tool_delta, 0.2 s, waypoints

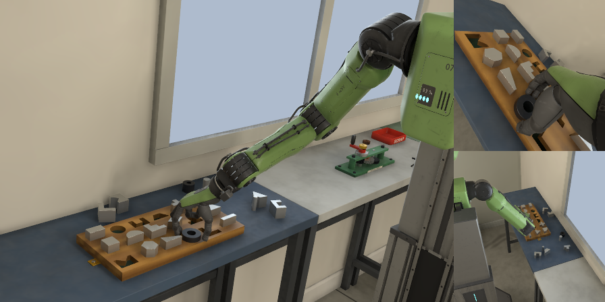R -4 746 1290, 2 100 -1, -94 2 34, 59, tips 15 10 125, 24 83 126, 6 85 125, -10 41 64. Camera 786, 4 37 93, 99 -12 0

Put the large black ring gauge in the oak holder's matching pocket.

R500500500500500500499t500500500i499500500m499499500r500499501
